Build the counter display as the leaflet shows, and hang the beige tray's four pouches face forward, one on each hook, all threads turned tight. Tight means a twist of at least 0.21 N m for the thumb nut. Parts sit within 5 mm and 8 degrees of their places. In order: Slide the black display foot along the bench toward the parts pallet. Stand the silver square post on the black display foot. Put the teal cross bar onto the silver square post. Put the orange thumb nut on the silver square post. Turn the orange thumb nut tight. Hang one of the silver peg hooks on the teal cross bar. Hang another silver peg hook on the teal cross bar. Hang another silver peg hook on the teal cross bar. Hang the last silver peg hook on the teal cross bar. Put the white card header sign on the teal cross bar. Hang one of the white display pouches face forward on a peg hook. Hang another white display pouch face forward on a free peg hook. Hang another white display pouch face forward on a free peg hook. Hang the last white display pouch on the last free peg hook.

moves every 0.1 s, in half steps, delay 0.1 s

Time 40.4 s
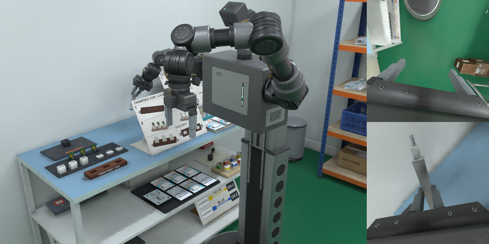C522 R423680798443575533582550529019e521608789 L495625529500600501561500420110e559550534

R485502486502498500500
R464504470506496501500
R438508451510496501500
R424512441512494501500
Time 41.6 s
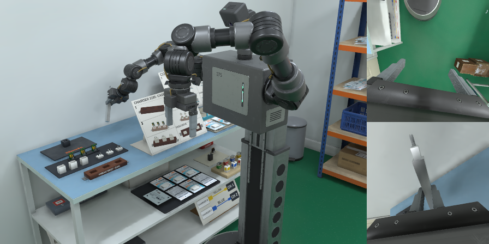C522 R385685769435560547575540553019e470614775 L496625530500600501561500420110e559550534

R424496427529492501500
R425496421529492499500
R430496420529494499500
R431498416529494499500e406522399
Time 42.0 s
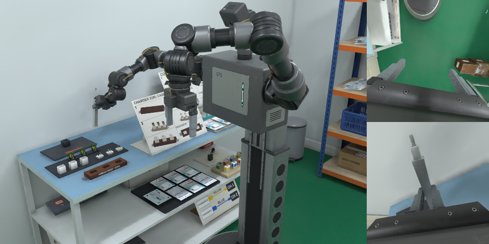C522 R369685753432549554571528565019e450620759 L496625530500600501561500420110e559550534

R433498417527496501500e414520393
R433498415527496501500e424522387
R438504414527498499500e431530383
R442508413527498499500e440530379
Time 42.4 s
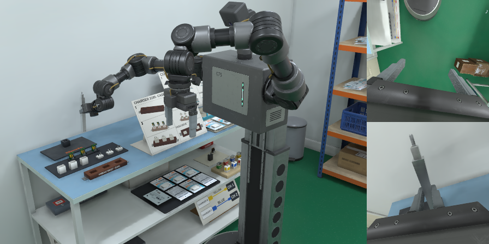C522 R356685736430538560569515571019e434624736 L496625530500600501561500420110e559550534

R446512414523498498500
R451514419521498499500
R461514436516498500500
R473512454511498499500
